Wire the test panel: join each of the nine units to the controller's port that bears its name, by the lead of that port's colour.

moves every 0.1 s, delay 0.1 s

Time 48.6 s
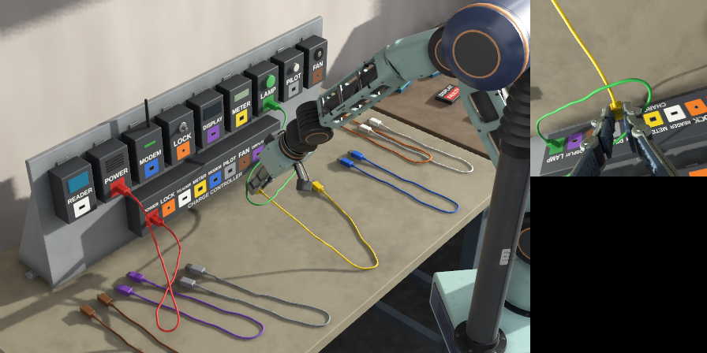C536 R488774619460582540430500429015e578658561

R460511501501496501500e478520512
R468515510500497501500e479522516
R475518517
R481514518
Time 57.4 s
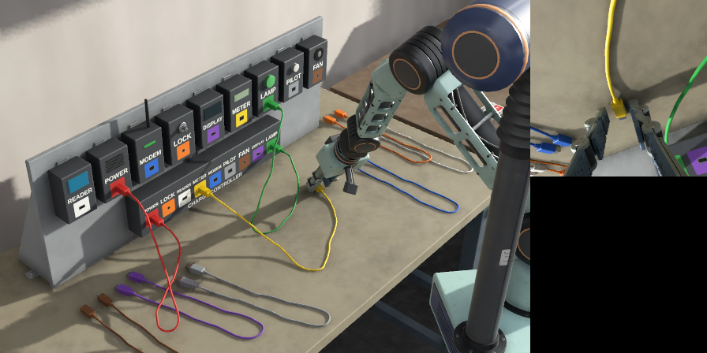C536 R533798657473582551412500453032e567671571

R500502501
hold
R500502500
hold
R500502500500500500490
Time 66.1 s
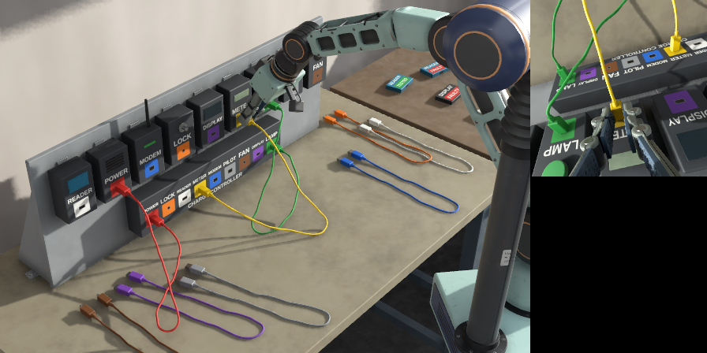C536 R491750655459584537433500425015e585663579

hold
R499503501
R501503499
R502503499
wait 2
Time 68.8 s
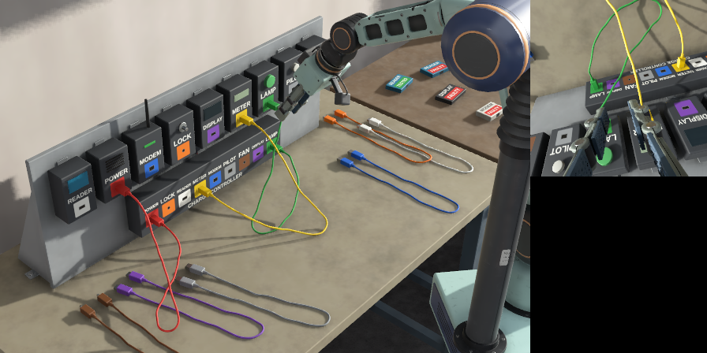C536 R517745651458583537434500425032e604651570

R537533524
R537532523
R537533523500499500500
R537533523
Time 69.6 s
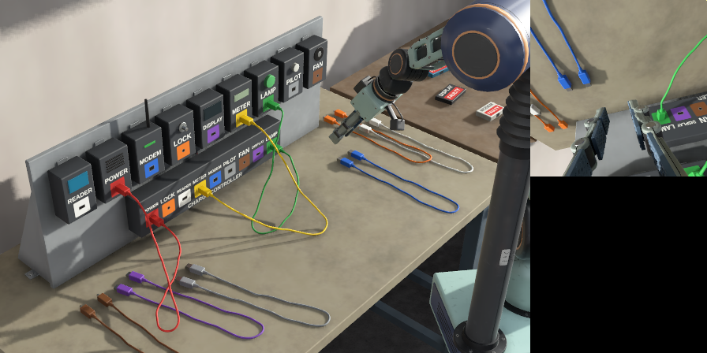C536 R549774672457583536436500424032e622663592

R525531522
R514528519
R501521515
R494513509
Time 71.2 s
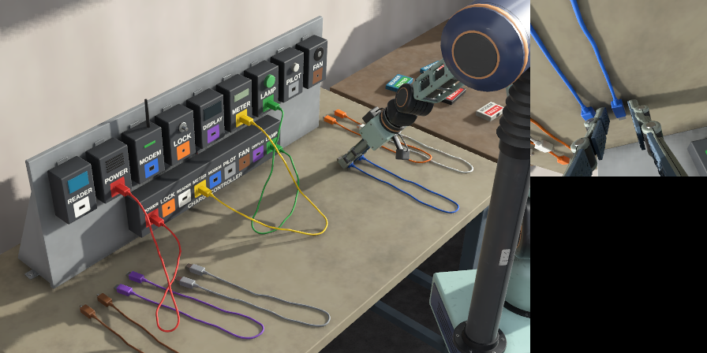C536 R552798683457582538433500425032e621678608

R500500500
R500500500500500500468
hold
hold
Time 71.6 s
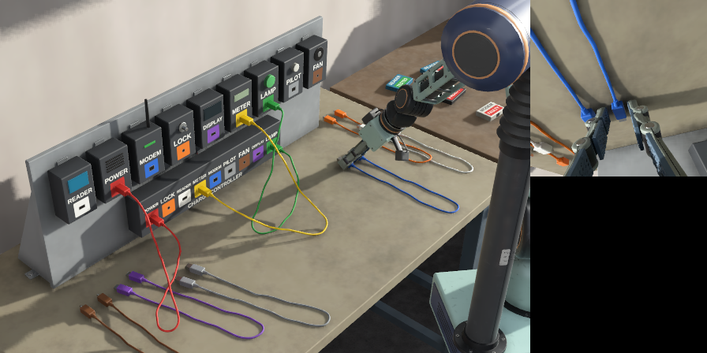C536 R552798683457582538433500425019e621678608

hold
hold
hold
hold
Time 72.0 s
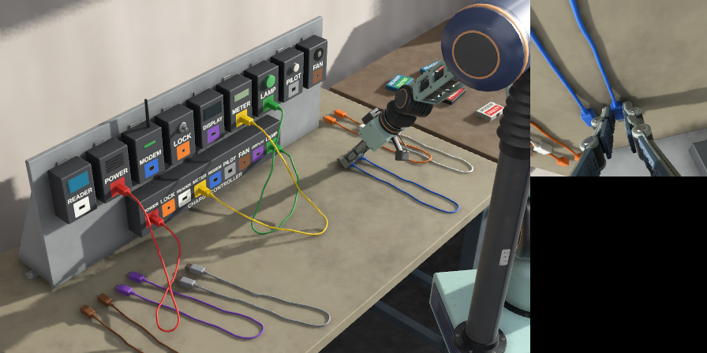C536 R552798683457582538433500425015e621678608

hold
R502490498
R506479494
R513470487
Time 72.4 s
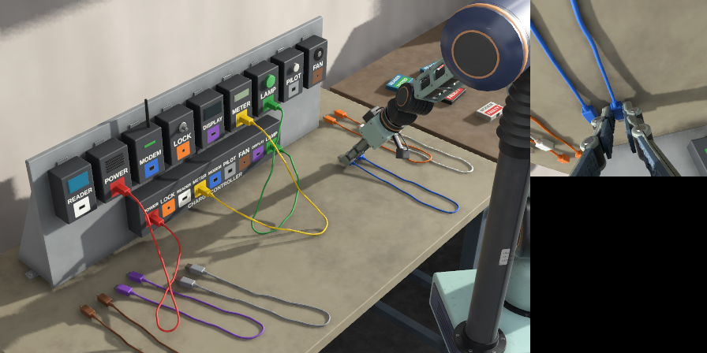C536 R554794682458582538433500425015e622675605

R519465481
R525463477
R526464474
R518467470
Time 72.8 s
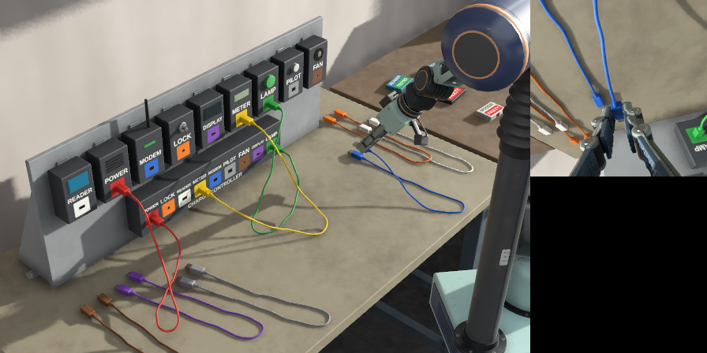C536 R564778673458582539433501426015e631662591

R505471468
R486478468
R470484468
R459488469
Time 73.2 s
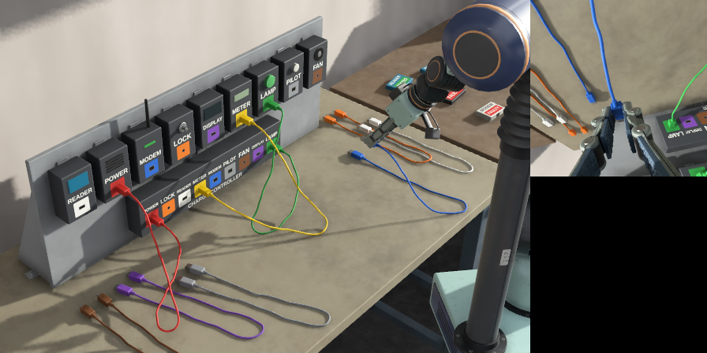C536 R558767657458582539433500426015e629653578

R456490470
R456491471
R456491471500500501500
R456491471
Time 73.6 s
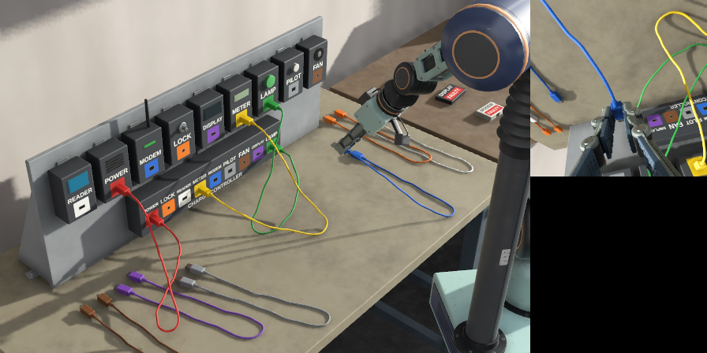C536 R541764645457582539433500426015e615649568

R456491471
R455491470
R456491470
R455491470
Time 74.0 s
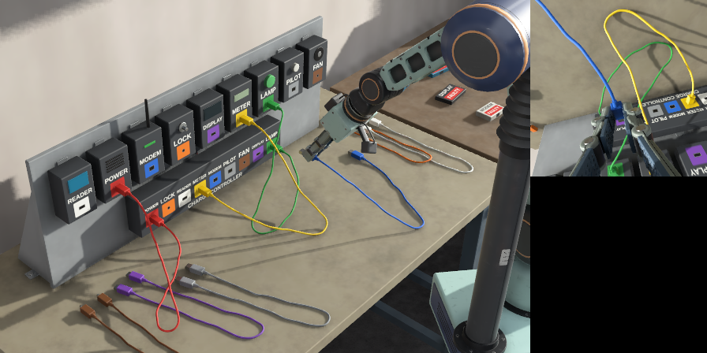C536 R520759631458582539433500426015e603648559

R455492471
R455497475
R455503481499500501500
R458514496
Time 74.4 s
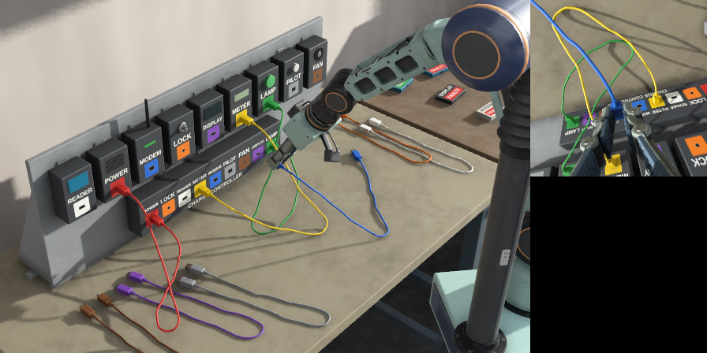C536 R500759621458582538433500426015e591650554

R462525511500499501500
R466533520
R470535524
R476531523
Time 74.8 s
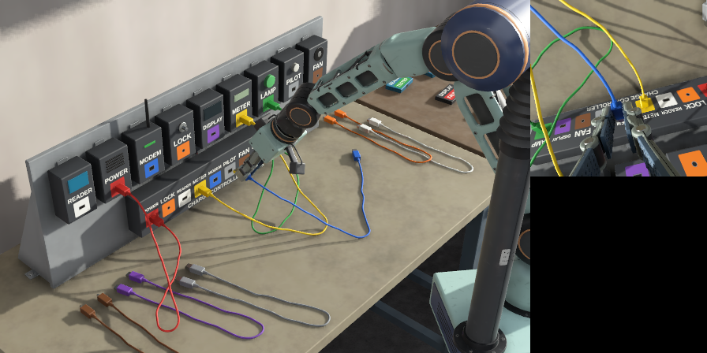C536 R487771629457582538433500425015e575661562

R481526519
R487521513
R491516509
R496509505
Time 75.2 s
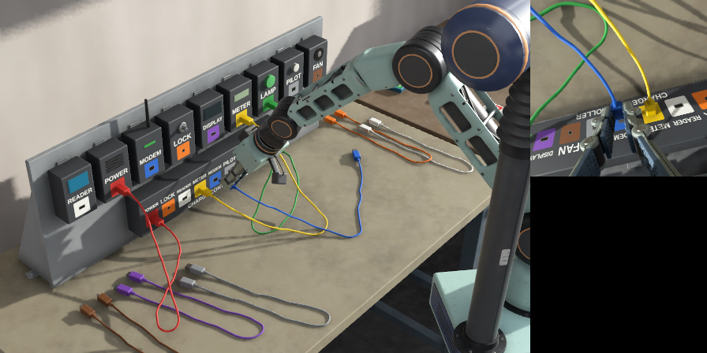C536 R481781635457582538433500425015e567669568

hold
hold
hold
R500500500
R499499500500501499500
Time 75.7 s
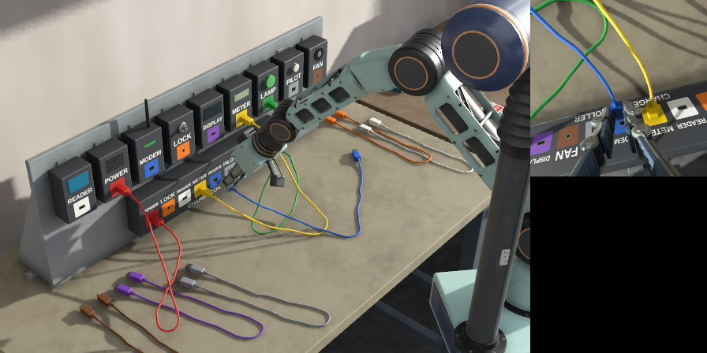C536 R481782635457582538433500425015e567670569

R498498500
R497499501
R496500503
R496500504
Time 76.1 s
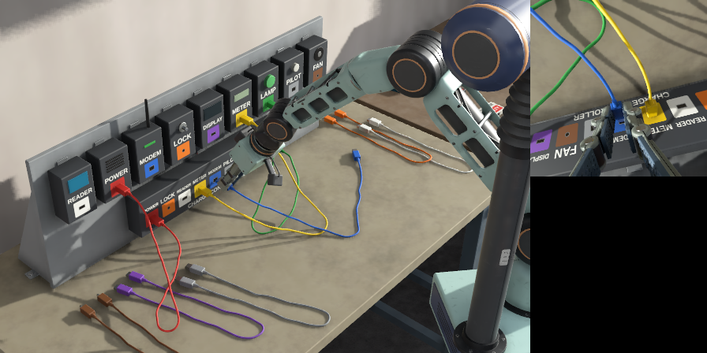C536 R479781636458582539433500426015e566670568

R496500504
R496499504
R495499504
R494499505
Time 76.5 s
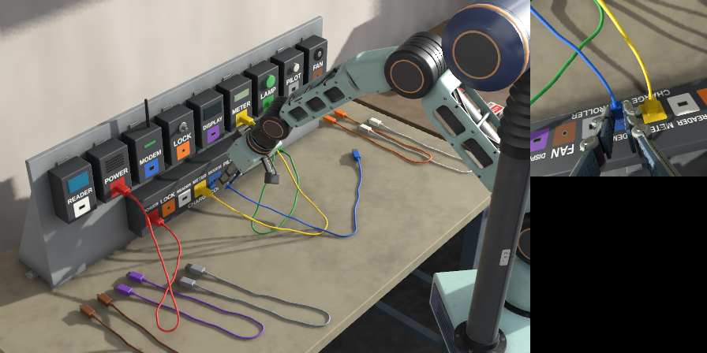C536 R478782637458583538433500426015e565672570

R493500506
R492500508
R493500507
R491500509
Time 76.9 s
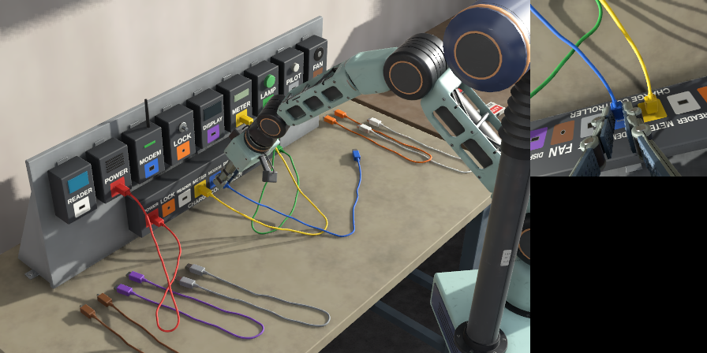C536 R477781638459583538433500426015e565673571

R490500510
R488500512
R487500513
R486500513
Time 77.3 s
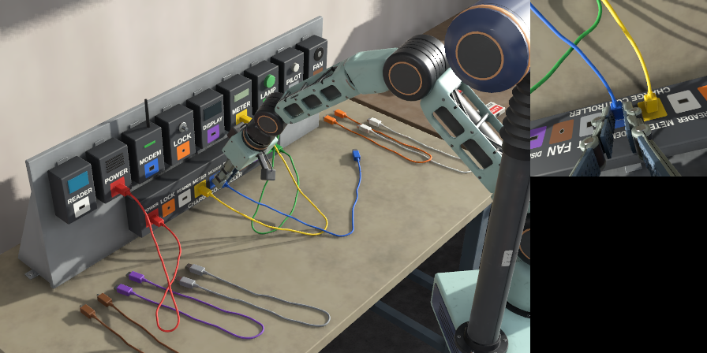C536 R476781638460584537433500426015e564674572

R498502501500500500500
hold
hold
R498502502
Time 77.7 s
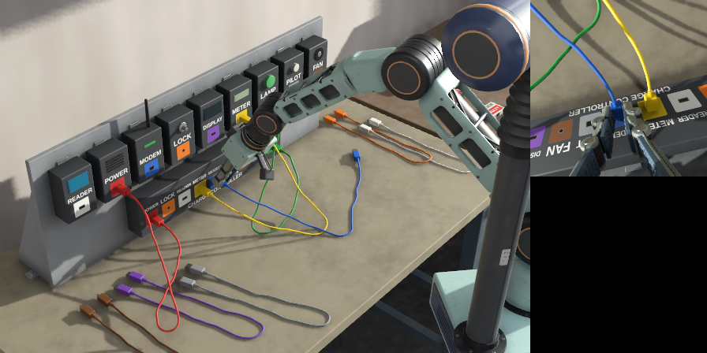C536 R476781638460584537433500426015e565674571

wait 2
R500502500
R501502499
R502502499
hold
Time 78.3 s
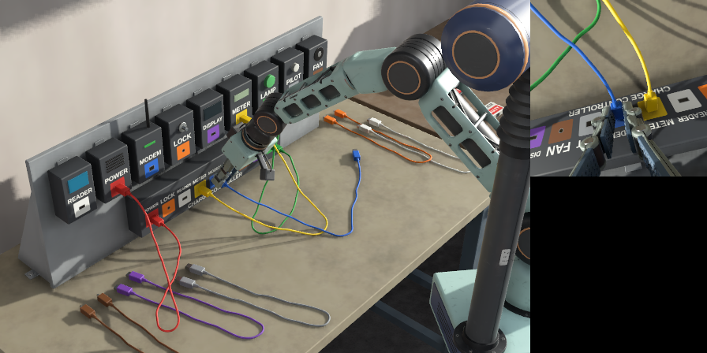C536 R476781638459583537433500426015e565673571

hold
R500500500500500500500
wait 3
R500500500500500500517
hold
hold
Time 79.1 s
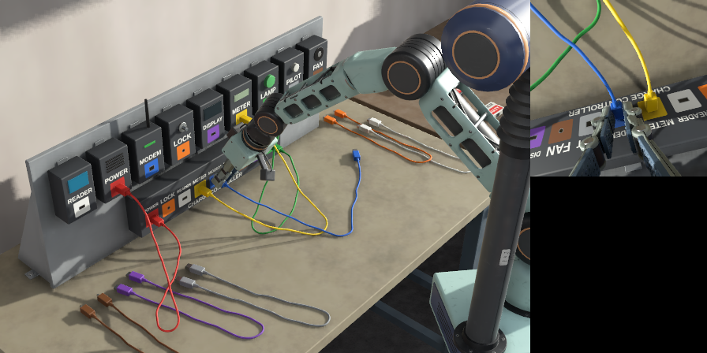C536 R476782638459583537433500426023e565673571

hold
hold
hold
R502497498
R507492494499500499500
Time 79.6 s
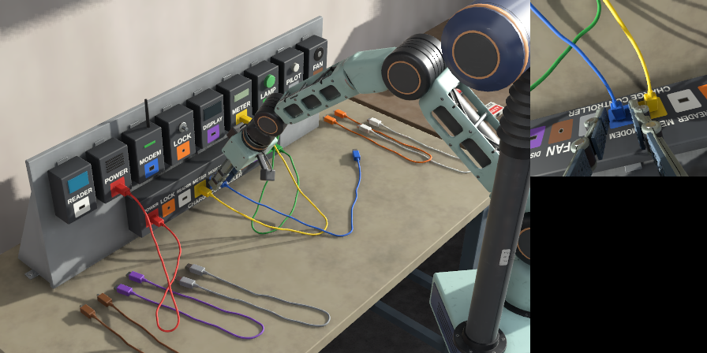C536 R477781638459583537433500426032e565673571

R513484488499501499500
R519475482500503500500
R524469477500504500500
R527466475500505500500
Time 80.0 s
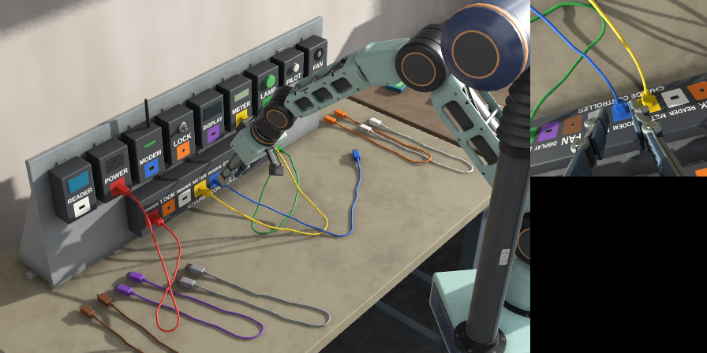C536 R484771631460583538430500428032e572663563

R531469479500506499500
R537474487500508499500
R542481498500510500500
R545491511500511500500
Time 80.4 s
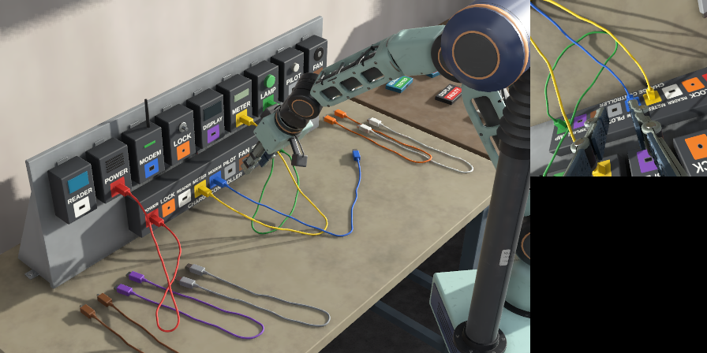C536 R500759625465583543423500437032e584653551

R546499520500511499500
R546502525500511499500
R545503526500511500500
R546503526500511500500
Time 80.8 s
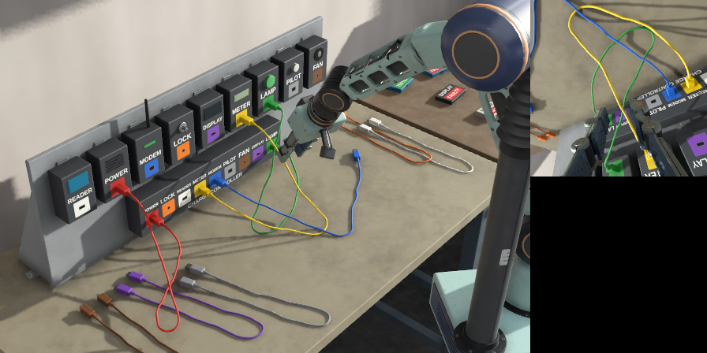C536 R520759635472583548413500450032e590650551

R544503525500511499500
R544503526500511499500
R545503526500511500500
R545503526501511500500
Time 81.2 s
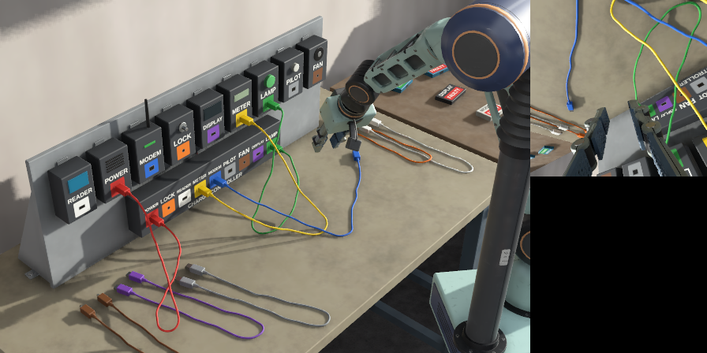C536 R540761647480583552406500465032e593649553

R543505526501511500500
R537511530500511500500
R530517534500510499500
R517525537500508499500
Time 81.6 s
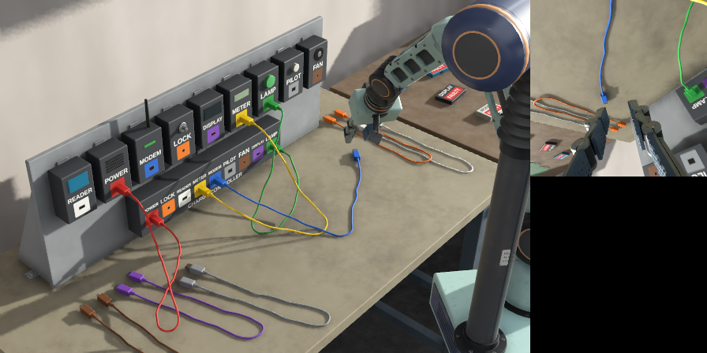C536 R556765660489583555402500480032e592651560

R508530539501506500500
R502533538501505500500
R499532537501505500500
R497531534501505500500
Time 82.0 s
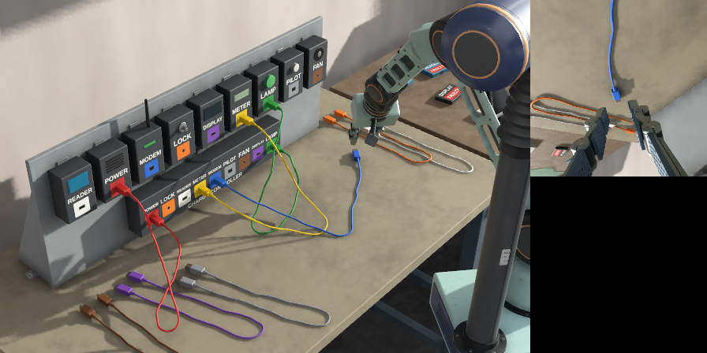C536 R558779677494583556401500489032e582663575

R498527530501504500500
R498520522501503501500
R499511513500502501500
R499505505
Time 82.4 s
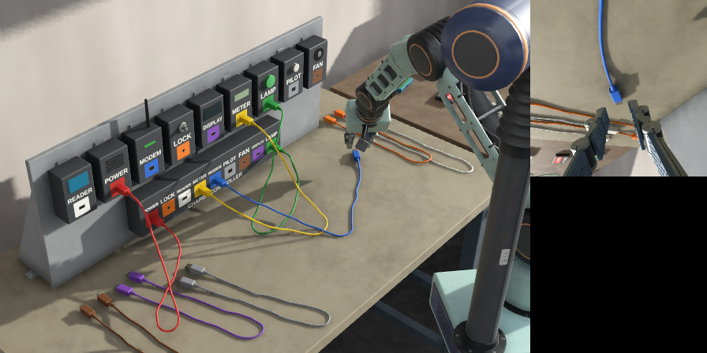C536 R557789687497583556400500495032e577672585

hold
hold
hold
hold
R501506502501499500500
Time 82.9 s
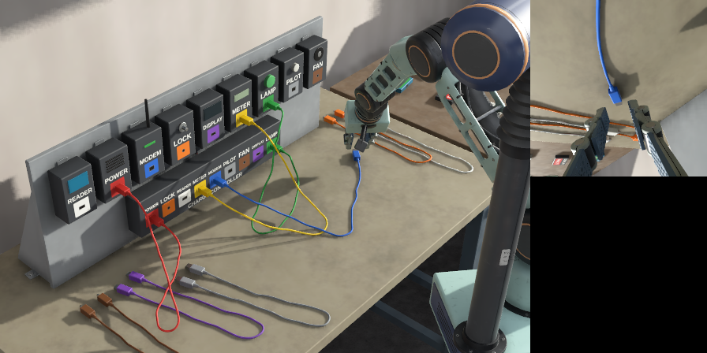C536 R557789687497583556400500495032e577672585

R502512505501498500500
R502517506501498500500
R501517505
R500515503
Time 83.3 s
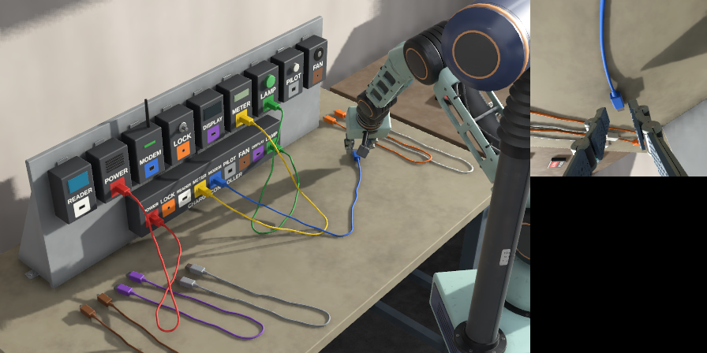C536 R558796690496582557400500492032e576676588

R500512503
R500506502
hold
R500500500
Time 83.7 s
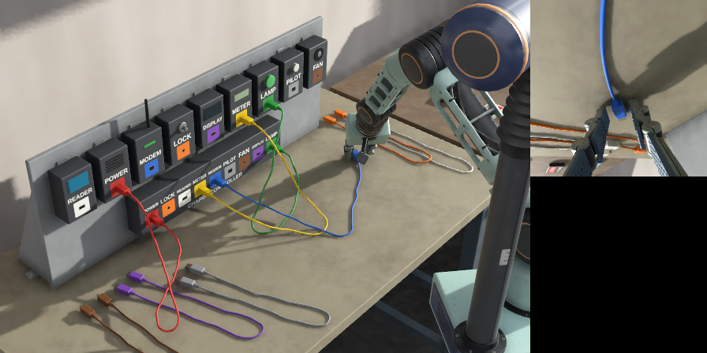C536 R558798690496582557400500492032e575679590

R500500500500500500468
hold
hold
hold
hold
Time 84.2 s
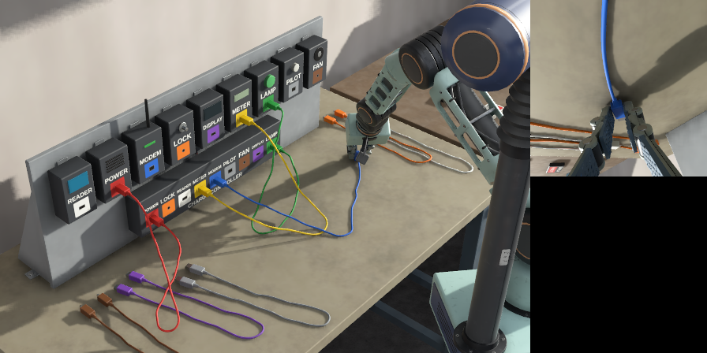C536 R558798690496582557400500492015e575679590

hold
hold
hold
R500491497
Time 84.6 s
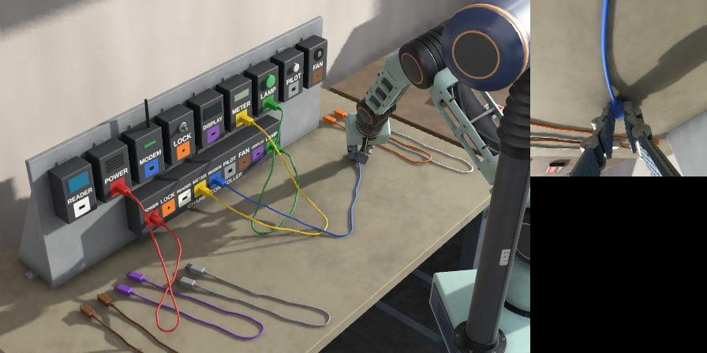C536 R558798690496582557400500492015e575679590

R500480492
R501470482500499500500
R502464473500498500500
R502464467500497500500
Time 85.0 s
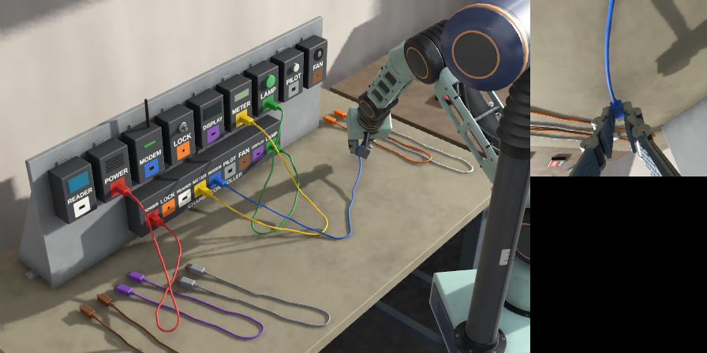C536 R558789685495582558400500491015e579668581

R502465463500496499500
R503465461499496499500
R502465460499496500500
R502465460499496500500
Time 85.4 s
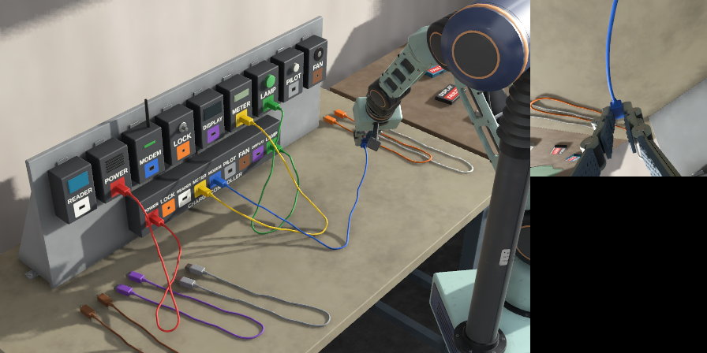C536 R559773669491582557401500485015e587655565

R499467461499496499500
R489471461500495499500
R478476463500494500500
R466484468499493500500
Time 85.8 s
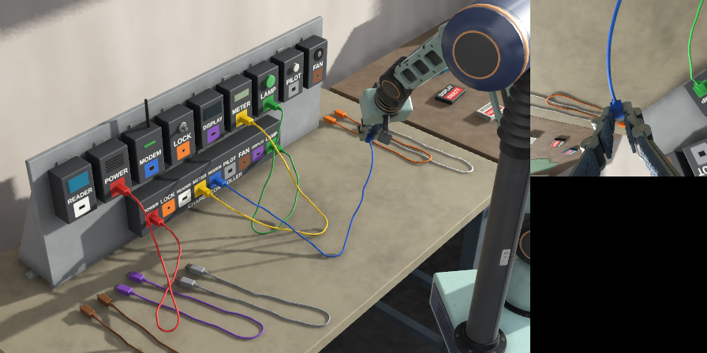C536 R557759651487581557403500478015e598647549

R458492474499492499500
R452495476500492499500e496501496
R451496476500492500500
R453496477500492501500
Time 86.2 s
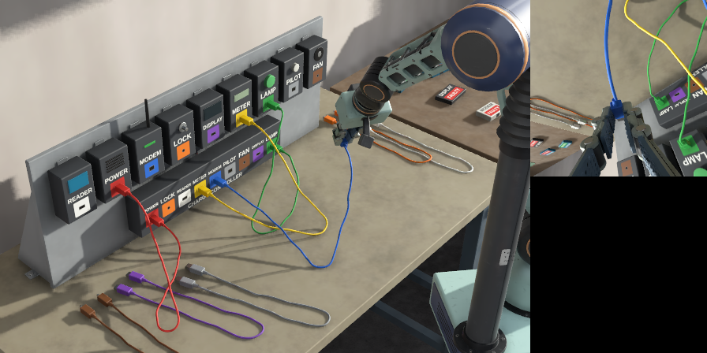C536 R538755640482582555406501467015e596647546

R452497477500491501500
R452497477500491500500
R453496478500492500500
R452496477500492501500
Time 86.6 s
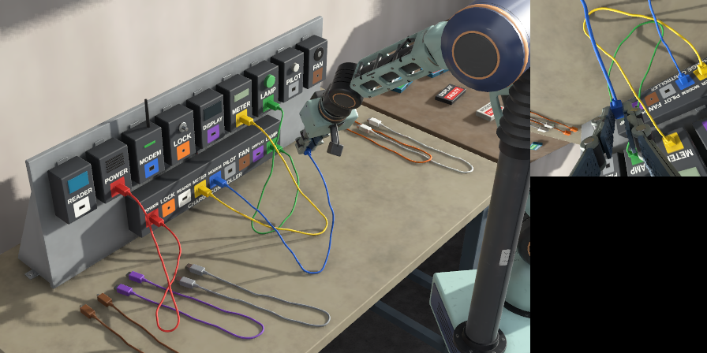C536 R518754629475582552411501455015e590649544

R453497477500492501500
R453497477500491500500
R452496477500491500500
R454496478500492501500
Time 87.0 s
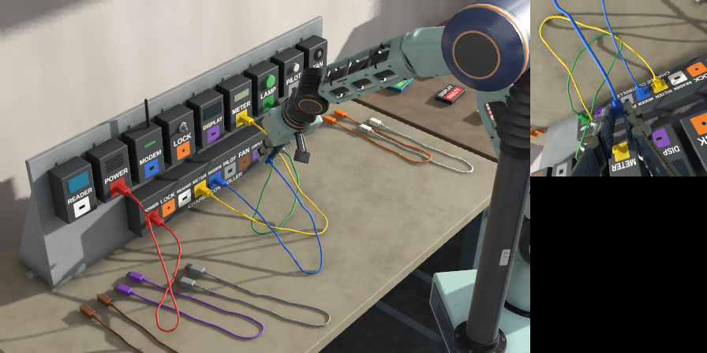C536 R497752619469582548417501444015e583652544

R453496477500492501500
R453497477500492501500
R452497478500491500500
R453496478500491500500
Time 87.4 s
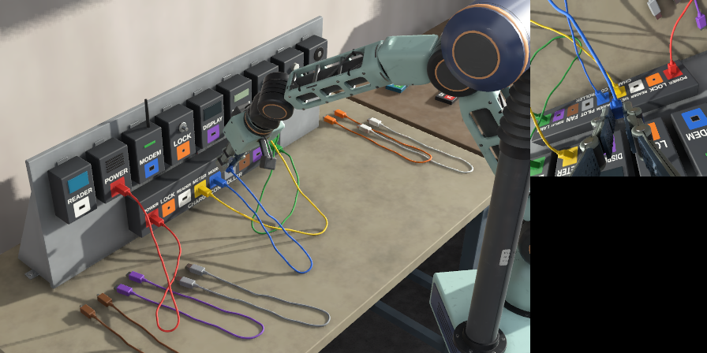C536 R476751608463582544424501435015e574657544

R454496479500492501500
R458498484500493501500
R463500492500495501500
R473502502500497501500
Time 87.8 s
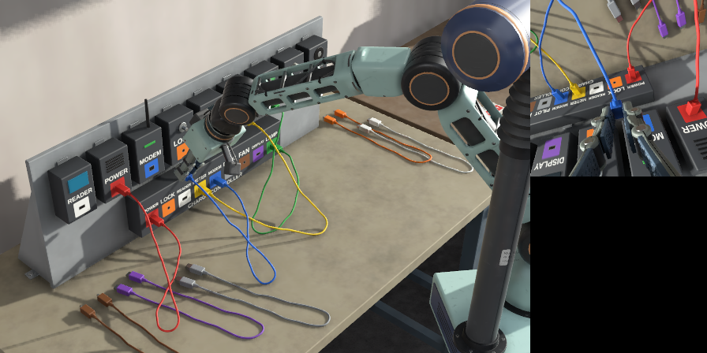C536 R457749600459582539432501427015e564665546

R483503508
R492502506
hold
hold
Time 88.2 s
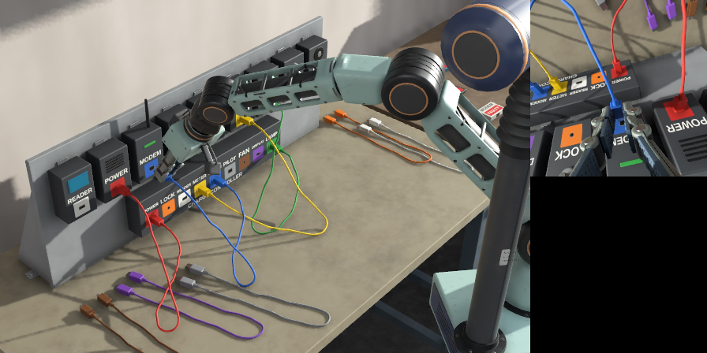C536 R450751602457582539433500426015e560669548

hold
hold
R498499502
R497498503
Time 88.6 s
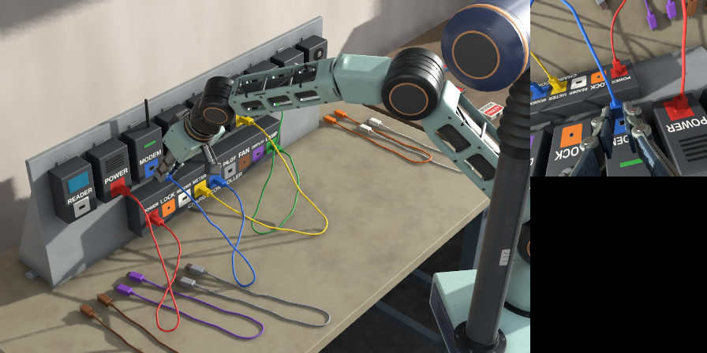C536 R450750602457582539433500426015e560669548

R497499504
R496500504
R496500503
R496500503
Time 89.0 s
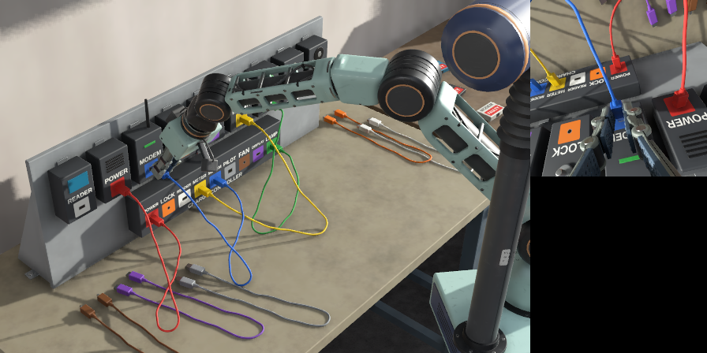C536 R448750604457582539433500426015e559670549

R495499504
R494500505
R492500507
R490500509
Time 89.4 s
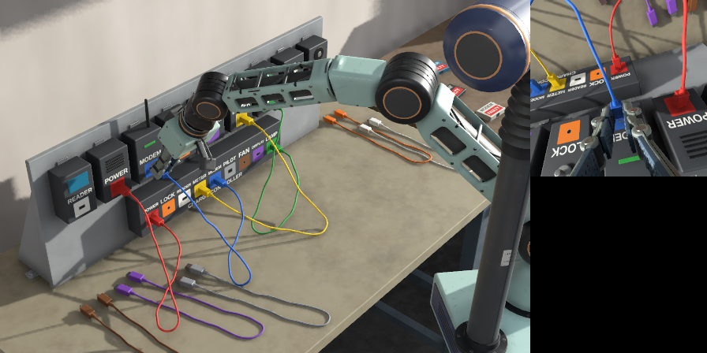C536 R448750604459583538433501426015e558672550

R489500510501499502500
R487500512
R485500514
R497504502500500500500
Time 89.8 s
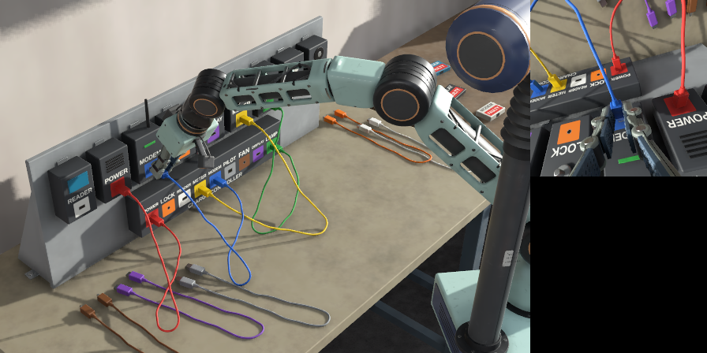C536 R448750604461584537432501427015e556674551

hold
hold
hold
hold
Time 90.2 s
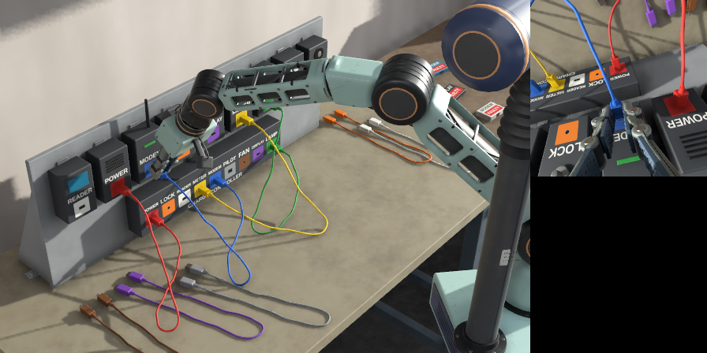C536 R448750604460584537433500426015e557673551

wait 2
R498502503
R497502505
R495502506
R494502507
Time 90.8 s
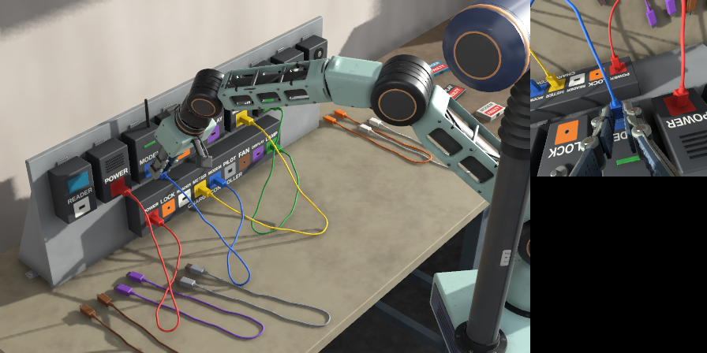C536 R447750604460584537432501426015e556674551

R493502508
R493502508
R492502509
R490503511
